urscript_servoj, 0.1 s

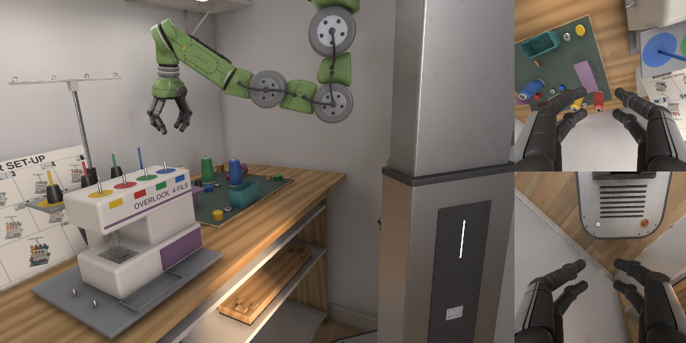R joints -28 -49 43 75 24 -83 -38, 229 -118 650, 0 0 -100, 0 100 0, 40, tips 18 -28 146, 18 28 147, -18 28 147, -18 -28 147. L joints 67 -1 93 33 76 -157 -59, 294 623 1102, 18 10 -98, -44 90 1, 40, tips 18 28 147, 18 -28 147, -18 -28 146, -18 28 146. Torso joints 736. Base. Camera -758 586 1236, 94 -20 -27, -22 -97 -7
servoj([-0.4921, -0.8501, 0.7590, 1.3095, 0.4123, -1.4426, -0.6644]) # right
rq_move(175) # right
set_thumb([0.018, -0.028, 0.146]) # right
set_index([0.018, 0.028, 0.147]) # right
set_middle([-0.018, 0.028, 0.147]) # right
set_ring([-0.018, -0.028, 0.147]) # right
servoj([1.1724, -0.0105, 1.6302, 0.5835, 1.3345, -2.7481, -1.0248]) # left
rq_move(174) # left
set_thumb([0.018, 0.028, 0.147]) # left
set_index([0.018, -0.028, 0.147]) # left
set_middle([-0.018, -0.028, 0.146]) # left
set_ring([-0.018, 0.028, 0.146]) # left
set_torso([0.736])
set_base([0.000, 0.000, 0.0000])

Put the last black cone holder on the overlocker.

servoj([-0.4914, -0.8495, 0.7587, 1.3090, 0.4131, -1.4428, -0.6652]) # right
rq_move(174) # right
servoj([1.0715, -0.0177, 1.5792, 0.6140, 1.3473, -2.7258, -1.1105]) # left
set_thumb([0.018, 0.029, 0.147]) # left
set_middle([-0.018, -0.028, 0.147]) # left
set_ring([-0.018, 0.027, 0.146]) # left
